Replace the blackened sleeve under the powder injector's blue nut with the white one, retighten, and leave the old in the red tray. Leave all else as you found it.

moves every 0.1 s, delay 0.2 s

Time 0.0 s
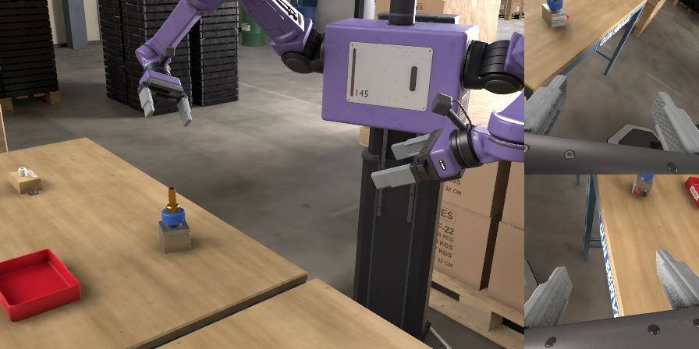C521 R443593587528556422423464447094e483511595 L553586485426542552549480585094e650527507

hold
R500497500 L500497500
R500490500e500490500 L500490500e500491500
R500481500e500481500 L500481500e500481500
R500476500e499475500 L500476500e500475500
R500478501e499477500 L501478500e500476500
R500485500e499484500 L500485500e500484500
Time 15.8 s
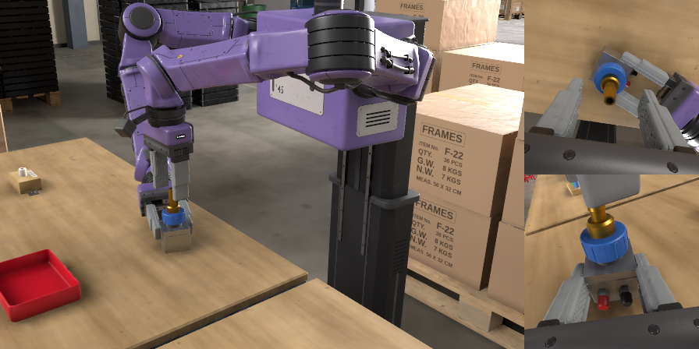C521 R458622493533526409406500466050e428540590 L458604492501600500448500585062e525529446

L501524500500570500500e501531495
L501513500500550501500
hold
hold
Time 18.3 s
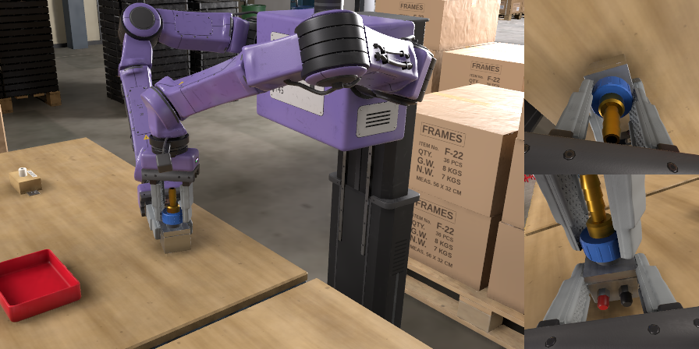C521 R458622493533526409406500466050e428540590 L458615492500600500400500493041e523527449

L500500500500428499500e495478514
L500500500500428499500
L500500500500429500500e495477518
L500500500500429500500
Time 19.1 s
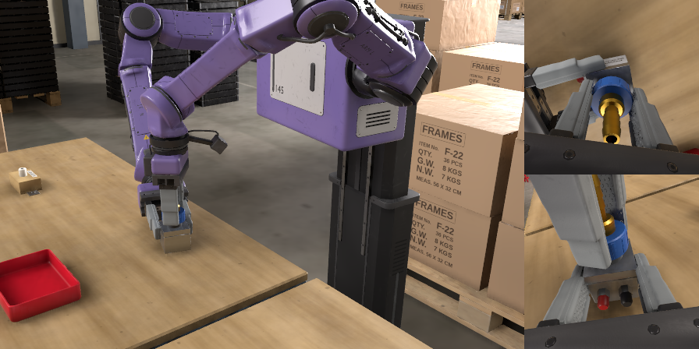C521 R458622493533525409406500466050e428540590 L458615492500600500505500400041e520513459

L500500500500429500500
L500500500500429500500e493481532
L500500500500429500500
L500500500500429500500
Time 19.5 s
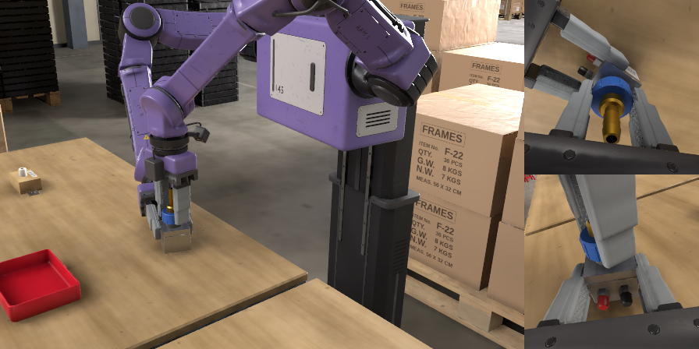C521 R458622493533525409406500466050e428540590 L458615492500600500578500437041e517505469

L500500500499429500500e493486535
L500500500499429499500
L500500500499429499500
L500500500500429500500
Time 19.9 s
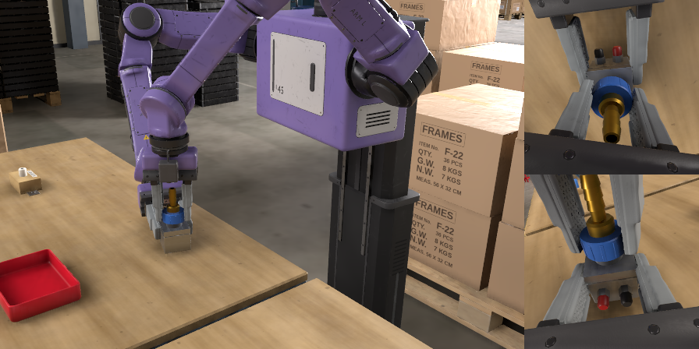C521 R458622493533525409406500466050e428540590 L458615492500600500597500525041e515499483

L500500500500441500500e495495529
L500500500500463500500
hold
hold
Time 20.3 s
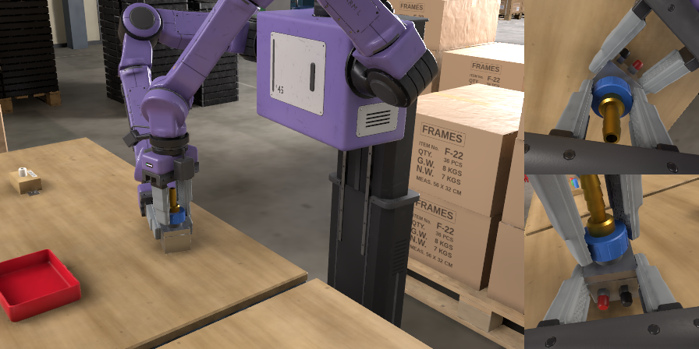C521 R458622493533525409406500466050e428540590 L458615492500600500558500582041e514497492

hold
hold
L500500500500500500514
hold
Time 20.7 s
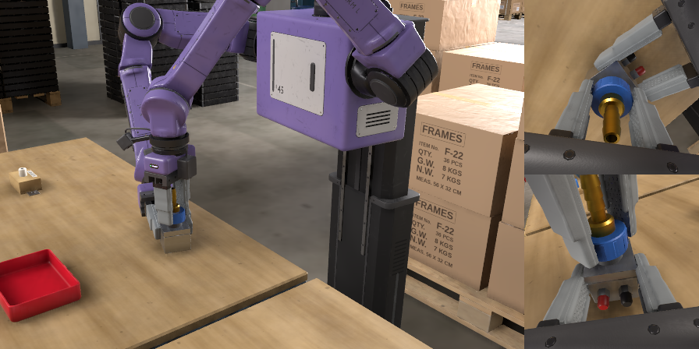C521 R458622493533525409406500466050e428540590 L458615492500600500545500589041e513497493

hold
hold
L500500500500504500500
L500500500500523500500
L500500500500545500500e503504477
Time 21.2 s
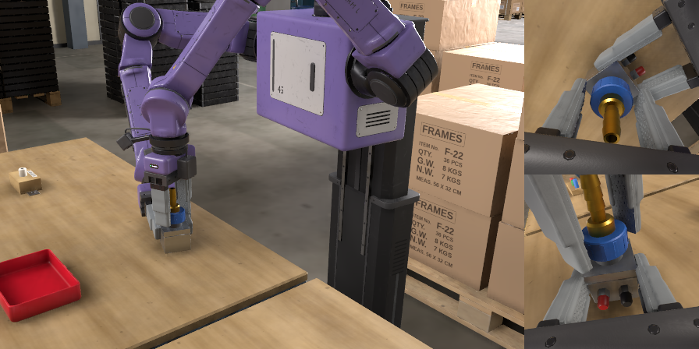C521 R458622493533525409406500466050e428540590 L458615492500600500545500589055e513497493

L500500500500562500500
L500500499500568500500
L500500499500570500500e506511464
L500499500500570500500
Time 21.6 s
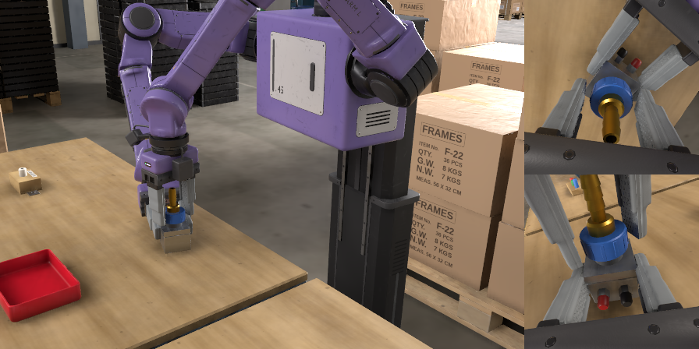C521 R458622493533526409406500466050e428540590 L458615492500600500583500556055e514498485

L500500500500570500500e507516463
L500500500500570500500
L500500500500571500500
L500500500500571500500e507521467
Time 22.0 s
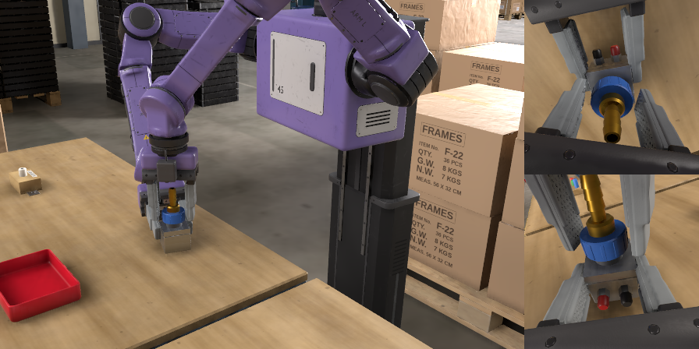C521 R458622493533526409406500466050e428540590 L458615492500600500597500477055e517503473

L500500500500571500500
L500500500500570500500e507525470
L500500499500570500500
L500500499500570500500
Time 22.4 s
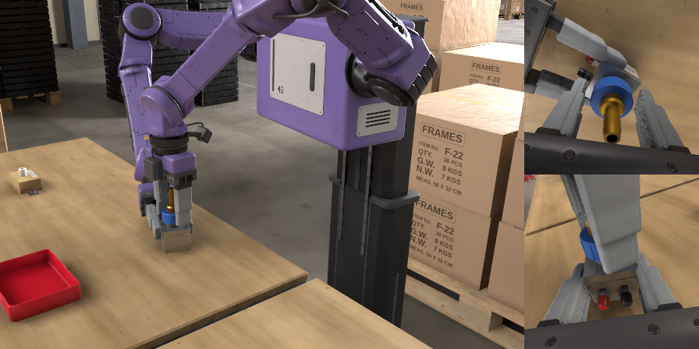C521 R458622493533526409406500466050e428540590 L458615492500600500549500413055e519510462

L500500500500570500500e506525478
L500500500500570500500
L500500500500571500500e505526481
L500500500500571500500
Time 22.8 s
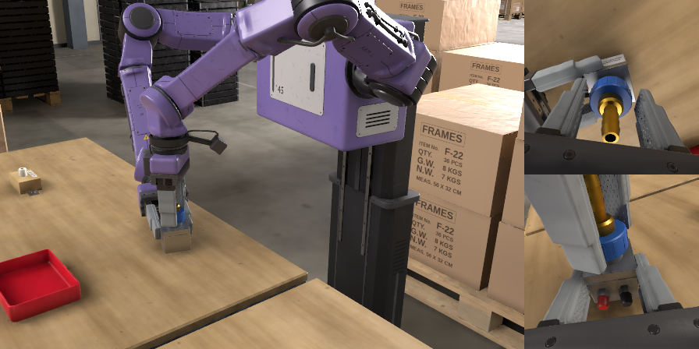C521 R458622493533526409406500466050e428540590 L458615492500600500470500405055e521518455

L500500500500571500500e504524486
L500500500500570500500
L500500500500570500500e504524488
L500500500500571500500
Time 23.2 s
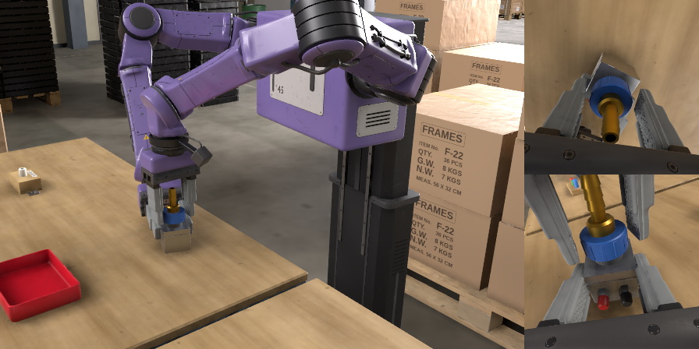C521 R458622493533526409406500466050e428540590 L458615492500600500409500458055e522526450

L500500500500571500500e503523491
L500501500500571500500
L501501500500571500500e503521493
L501500500500571500500
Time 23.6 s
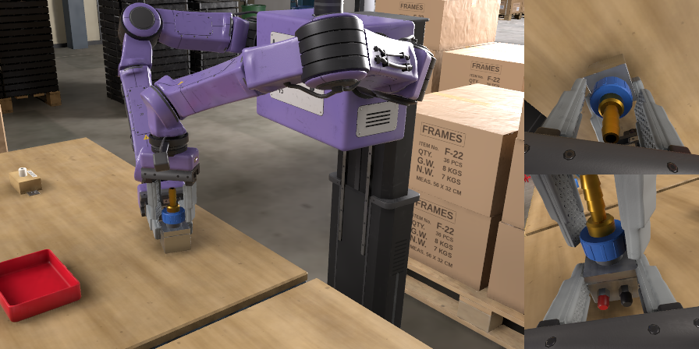C521 R458622493533526409406500466050e428540590 L458615492500600500408500538055e523534447

L500500500500571500500e502520495
L500500500500570500500
L500500500500570500500e502522496
L500500500500571500500
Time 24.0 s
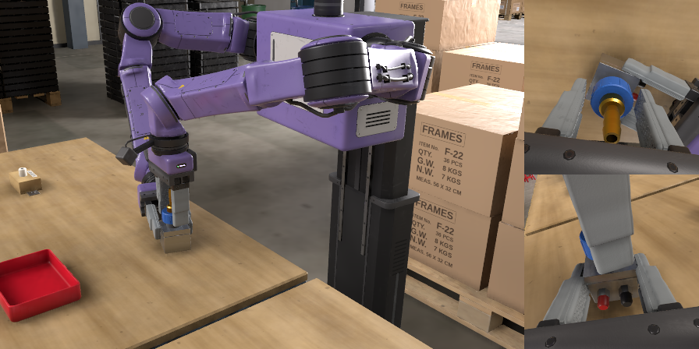C521 R458622493533526409406500466050e428540590 L458615492500600500466500594055e524540445

L500500500500571500500
L500500500500567500500e503517497
L500500500500548500500
hold
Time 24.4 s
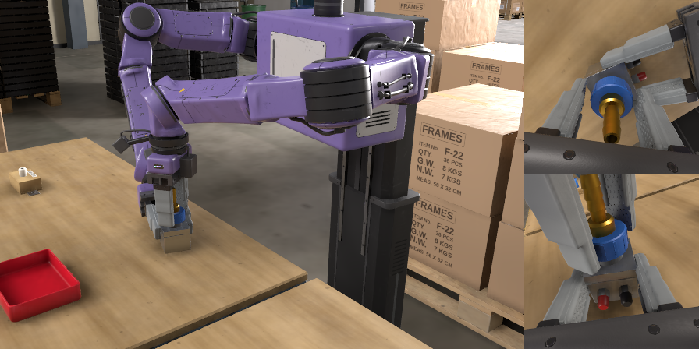C521 R458622493533526409406500466050e428540590 L458615492500600500536500593055e525545444

hold
hold
hold
hold
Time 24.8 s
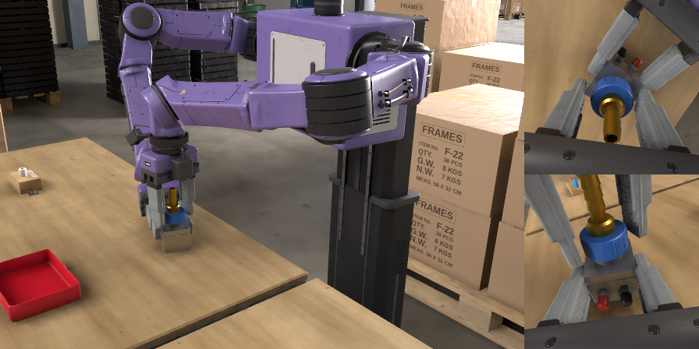C521 R458622493533526409406500466050e428539589 L458615492500600500571500570055e525548443

L500500500500500500460
L500500500500500500460
L500500499500500500460
hold
